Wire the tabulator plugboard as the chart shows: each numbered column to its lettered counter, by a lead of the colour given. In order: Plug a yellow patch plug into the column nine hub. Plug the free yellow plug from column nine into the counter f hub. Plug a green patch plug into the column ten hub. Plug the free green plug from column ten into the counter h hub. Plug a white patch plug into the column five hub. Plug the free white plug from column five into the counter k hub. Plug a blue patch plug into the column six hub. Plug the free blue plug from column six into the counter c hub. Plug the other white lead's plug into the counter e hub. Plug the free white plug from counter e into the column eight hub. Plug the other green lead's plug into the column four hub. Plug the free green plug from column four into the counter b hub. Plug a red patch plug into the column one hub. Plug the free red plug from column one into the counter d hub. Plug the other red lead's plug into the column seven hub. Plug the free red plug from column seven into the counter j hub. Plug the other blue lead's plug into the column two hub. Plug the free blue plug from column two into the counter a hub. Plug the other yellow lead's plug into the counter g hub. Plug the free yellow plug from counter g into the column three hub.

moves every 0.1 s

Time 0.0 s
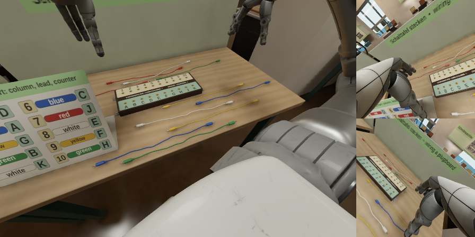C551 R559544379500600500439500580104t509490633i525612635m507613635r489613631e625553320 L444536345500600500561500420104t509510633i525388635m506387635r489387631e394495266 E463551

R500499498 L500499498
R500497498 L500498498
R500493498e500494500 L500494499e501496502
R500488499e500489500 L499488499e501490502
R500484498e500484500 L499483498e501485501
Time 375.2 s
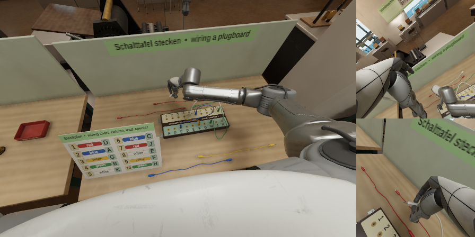C559 R492654383491600496444498583000t518538622i519560623m507548568r489547560e589596324 L502533359500600500518500402074t509510633i516388634m506453580r489456571e423491311 E490559

R525477467514481479500t501513496
R529487463515481480500t501513495
R531495461516481481500t501513495
R531500460518481483500t501513495
R530503462519481484500t501512496
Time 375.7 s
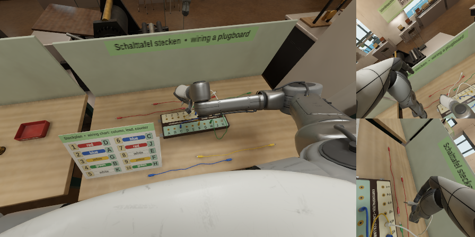C559 R508649366520593530419498558000t518538622i519560623m507548568r489547560e603588321 L502533359500600500518500402074t509510633i516388634m506453580r489456571e423491311 E490559

R527505465520480485500t501512496e525500482
R524506469521481487500t501512495e524501480
R520508474522481489500t501513495
R517512478523482490500t501513495
R514518482522483492500t501512496
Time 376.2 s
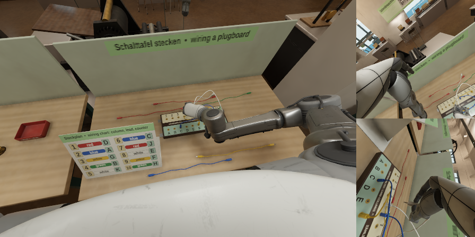C559 R520652354520568571404499528000t518538622i519560623m507548568r489547560e616591309 L502533359500600500518500402074t509510633i516388634m506453580r489456571e423491311 E490559

R511526486518485495500t501512496
R508536490510491497500t501512496e504515483
R505540493t501512495e496517489
R502536496501499499500t501512495e493517492
R500526498t501512496
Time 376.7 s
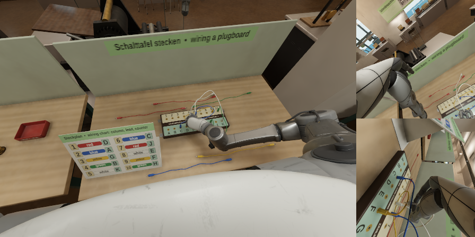C559 R523669351514557581401500517000t518538621i519560623m507548568r489547560e617600300 L502533359500600500518500402074t509510633i516388634m506453580r489456571e423491311 E490559

R499513498t501512496i502488494
Rt501510497i502490495
Rt500506498i501494497
Rt500505499
hold
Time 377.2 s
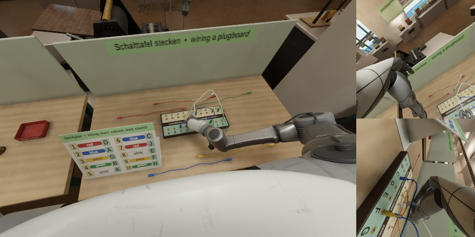C559 R523671351514557581401500517001t517537622i519561623m507548568r489547560e617601299 L502533359500600500518500402074t509510633i516388634m506453580r489456571e423491311 E490559

hold
hold
hold
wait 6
R499507499501500501500
R499515499502500502500
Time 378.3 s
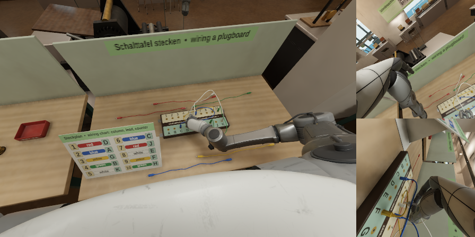C559 R523672351514557581401500517001t517537622i519561623m507548568r489547560e616602299 L502533359500600500518500402074t509510633i516388634m506453580r489456571e423491311 E490559

R499517499503500502500
R499515499504500501500
R499514499503500501500
R498514498
R499511499
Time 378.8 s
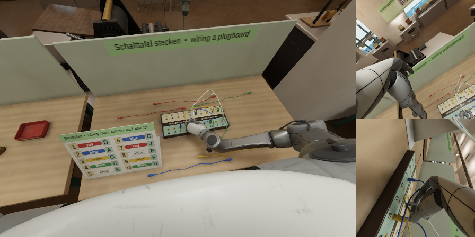C559 R522681351513553584402496517001t517537622i519561623m507548568r489547560e613608295 L502533359500600500518500402074t509510633i516388634m506453580r489456571e423491311 E490559

R499507499e496501503
R499505499
R499504500
R499504499
R500502499
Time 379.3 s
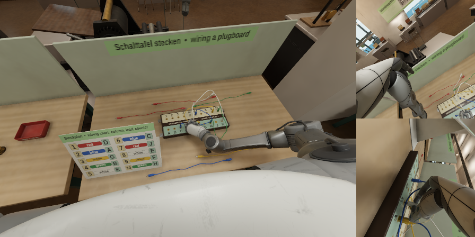C559 R522684351512553584402496517001t517537622i519560623m507548568r489547560e612609295 L502533359500600500518500402074t509510633i516388634m506453580r489456571e423491311 E490559

R500501499t500507497i501493497
Rt501509497i502492497
Rt501510497i502491496
Rt501511497i502489495
Rt501512496i502488494
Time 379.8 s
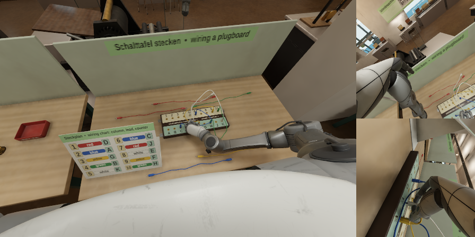C559 R522685351512553584402496517000t518538622i520560623m507548568r489547560e612609295 L502533359500600500518500402074t509510633i516388634m506453580r489456571e423491311 E490559

Rt501514495i502486493
R500501499t502521491i503480488
R500502499t502522491
R500504499t502522491i504480488
R500506499t502522490
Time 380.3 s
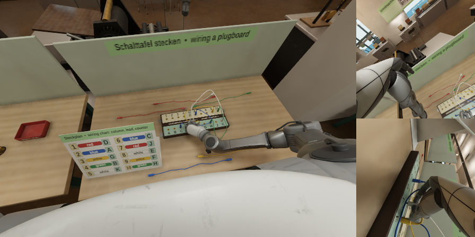C559 R522685351512553584402496517000t518538622i520560623m507548568r489547560e612610295 L502533359500600500518500402074t509510633i516388634m506453580r489456571e423491312 E490559

R500506499t502522490i503479487
R500508499t502522490
R500509499t502522490
R500510499t502522491
Rt502522490
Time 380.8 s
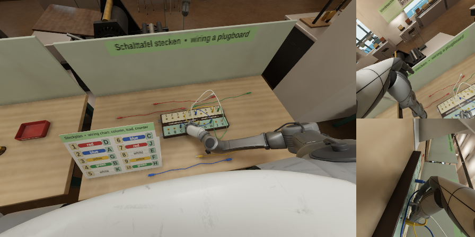C559 R522687352512553584402496517000t518538622i520559623m507548568r489547560e611611295 L502533360500600500518500402074t509510633i516388634m506453580r489456571e423492312 E490559

Rt502522491
R500504499t502522491
R500500499t502522491
R500499499t502522491
Rt502522490
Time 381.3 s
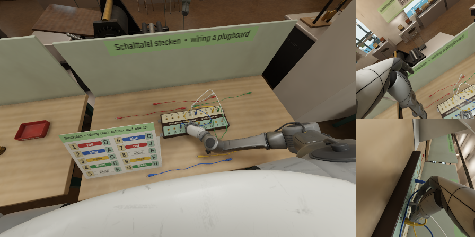C559 R522687351512554584402496517000t518538622i520559623m507548568r489547560e611611295 L502533360500600500518500402074t509510633i516388634m506453580r489456571e423491311 E490559

Rt502522490
Rt502522490
Rt502522490
Rt502522490
Rt502522490
Rt502522490
Rt502522490
Rt502522490
Rt502522490
Rt502522490
Rt502522490
Rt502522490
Rt502522490
Rt502522490
Rt502522490
Rt502522490
Rt502522490
Rt502522490
Rt502522490
Rt502522490
Rt502522490
Rt502522490
Rt502522490
Rt502522490
Rt502522490
Rt502522490
Rt502522490
Rt502522490
Rt502522490
Rt502522490
Rt502522490
Rt502522490
Rt502522490
Rt502522490
Rt502522490
Rt502522490
Rt502522490
Rt502522490
Rt502522490
Rt502522490
Rt502522490
Rt502522490
Rt502522490
Rt502522490
Rt502522490
Rt502522490
Rt502522490
Rt502522490
Rt502522490
Rt502522490
Rt502522490
Rt502522490
Rt502522490
Rt502522490
Rt502522490
Rt502522490
Rt502522490
Rt502522490
Rt502522490
Rt502522490
Rt502522490
Rt502522490
Rt502522490
Rt502522490
Rt502522490
Rt502522490
Rt502522490
Rt502522490
Rt502522490
Rt502522490
Rt502522490
Rt502522490
Rt502522490
Rt502522490
Rt502522490
Rt502522490
Rt502521491i503481488
Rt501513495i501489494m500499503r500498503
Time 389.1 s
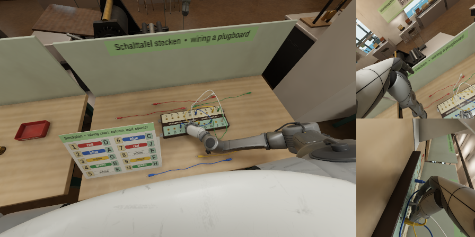C559 R522687351512553584402496517000t518538622i520559623m507548568r489547560e611611295 L502533359500600500518500402074t509510633i516388634m506453580r489456571e423491311 E490559

Rt499500499i499503499m500499506r500497507
Rt499493500i499511500m500499511r500500507
Rt499492500i499512501r500498507
Rt499493500i499510501r500499505
Rt500498500i499506500m500500502
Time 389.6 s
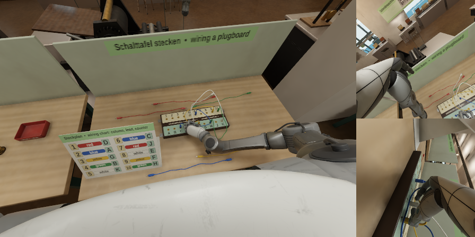C559 R522687351512553584402496517013t516530622i518572623m507547579r489543571e611611294 L502533359500600500518500402074t509510633i516388634m506453580r489456571e423491311 E490559

Ri499504500
R499495498i499502500
R499487496i499500501
R499477493e508490503
R498467490i500499500e511487504
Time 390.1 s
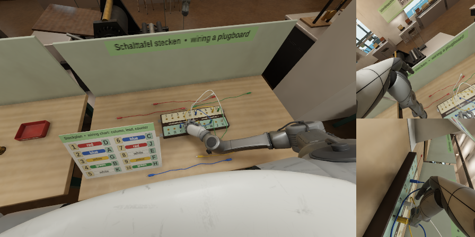C559 R522681349512554584402496517014t516530622i517574624m507547580r489544571e613609295 L502533359500600500518500402074t509510633i516388634m506453580r489456571e423491311 E490559

R498458490i500498500e514484504
R499450491501499500500i500497499e516479506
R500444493500496500500i500498500e518471509
R501442495499491499500e522460512
R503440498499487499500i500499500e525448514
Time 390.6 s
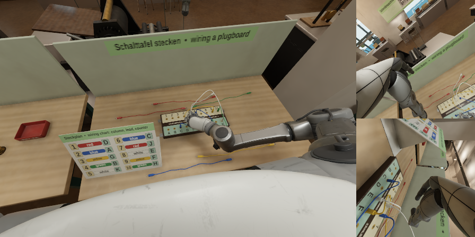C559 R522653346505555584400497508012t516530622i518572624m507547580r489544571e623594298 L502533359500600500518500402074t509510633i516388634m506453580r489456571e423491311 E490559

R504440498499483499500e526440512
R504442498498482499500e524437508
R503446499498481498500e520438504
R502454499498482498500e516446499
R502468500498485499500e511461496
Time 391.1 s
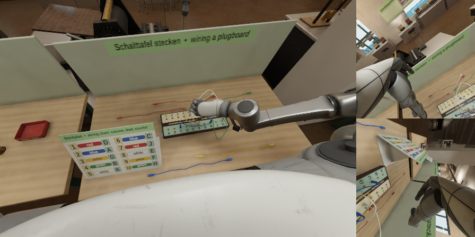C559 R523626345480558579403500476012t516531622i518571624m507547580r489544571e634563301 L502533359500600500518500402074t509510633i516388634m506453580r489456571e422491311 E490559

R501481500499489499500
R500492500500494499500
hold
hold
R500499499
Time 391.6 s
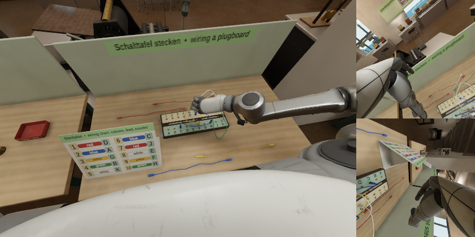C559 R523623345475558577405500469012t516531622i518571624m507547580r489544571e636557300 L502533359500600500518500402074t509510633i516388634m506453580r489456571e422491311 E490559

hold
B500498500
B501492500
B503484500
B505477501
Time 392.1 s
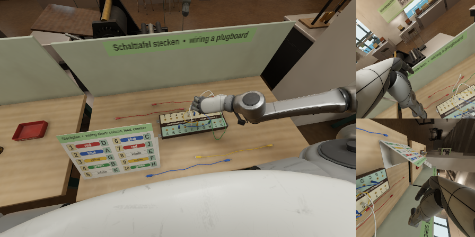C559 R524623346475558577405501469012t516531622i518571624m507547580r489544571e637557300 L503533359500600500518500402074t509510633i516388634m506453580r489456571e423491312 E490559

B506469501
B507462501
B508456501
B509451501
B510447501
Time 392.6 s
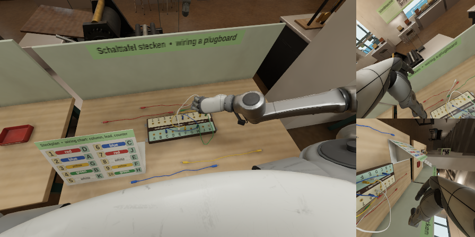C559 R524623346475558577405500469012t516531622i518571624m507547580r489544571e634557299 L502533359500600500518500402074t509510633i516388634m506453580r489456571e420491310 E490559

R499499499 B511443501
B511440501
B511439502
B512439502
B512439501
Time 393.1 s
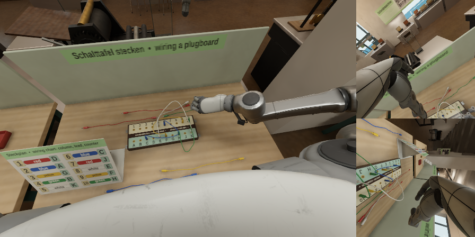C559 R523623346475558577405500469012t516531622i518571624m507547580r489544571e633557299 L502533359500600500518500402074t509510633i516388634m506453580r489456571e419491310 E490559

B511441501
B510444501
B510447501
B509452501
B508458501
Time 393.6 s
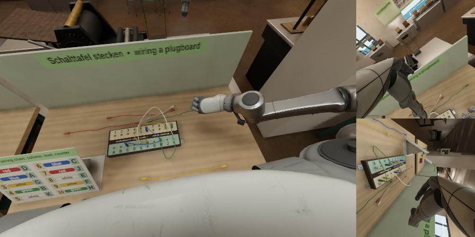C559 R523623345475558577405500469012t516531622i518571624m507547580r489544571e635557300 L502533359500600500518500402074t509510633i516388634m506453580r489456571e421491311 E490559

B507464501
B505471501
B504478500
B503486500
hold
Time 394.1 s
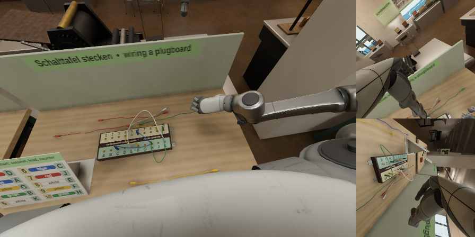C559 R523623345475558577405500469012t516531622i518571624m507547580r489544571e635557300 L501533359500600500518500402074t509510633i516388634m506453580r489456571e420491311 E490559

hold
hold
hold
R501503499e501504499 L502503499e504505502
R502510499e500511499 L503510499e503512501
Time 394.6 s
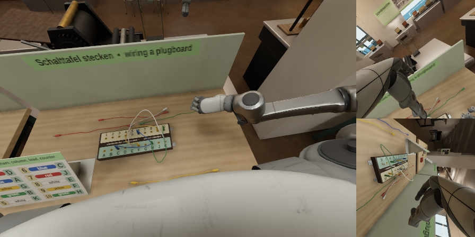C559 R524623346475558577405500469012t516531622i518571624m507547580r489544571e637556301 L502533359500600500518500402074t509510633i516388634m506453580r489456571e423491312 E490559

R501517499e500519500 L501517499e501519501
R499522499e499524501 L498522499e500523501
R497527499e499528500 L496526498e499526502
R497524499e499526500 L497524498e500525502
R499520499e500522500 L499520498e502522502
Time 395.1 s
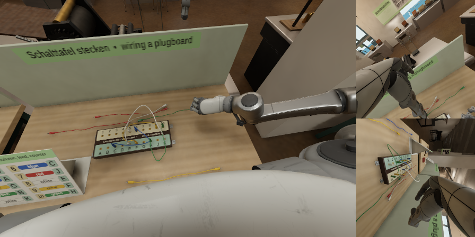C559 R523625346475558577405500469012t516531622i518571624m507547580r489544571e636558300 L502535359500600500518500402074t509510633i516388634m506453580r489456571e422491312 E490559

R500518498e500519500 L500518498e502521501
R500519498e500521500 L500519498e501522501
R499519499e500521501 L499520498e501522501
R498519499e499521501 L498519498e501522501
R498519499e500521501 L498519498e501522501
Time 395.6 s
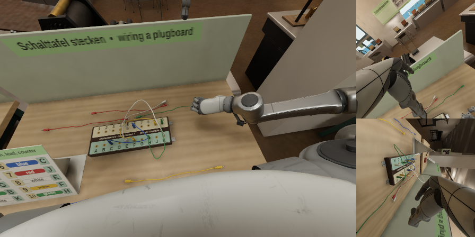C559 R523625346475558577405500469012t516531622i518571624m507547580r489544571e636557300 L502535359500600500518500402074t509510633i516388634m506453580r489456571e422491312 E490559

R499515498e500517501 L498515498e502520500
R500508498e500510501 L499508498e502515500
Le502507500
hold
hold
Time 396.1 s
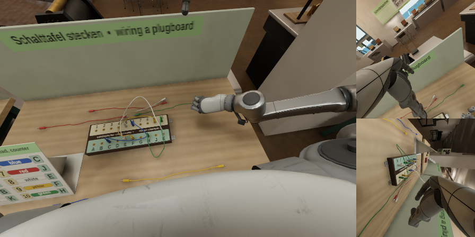C559 R524622345475558577405500469012t516531622i518571624m507547580r489544571e636556300 L502533359500600500518500402074t509510633i516388634m506453580r489456571e422491311 E490559

R498500499
hold
L499500499 E502500
E519500
E548500
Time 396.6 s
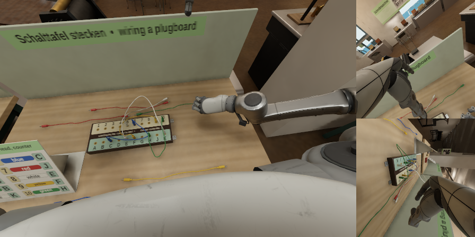C559 R531623344480558579403500475012t516531622i518571624m507547580r489544571e641556291 L511533359500600500511500401074t509510633i516388634m506453580r489456571e428491316 E494559

E579500
E597500
E595500
E570500
R499499499
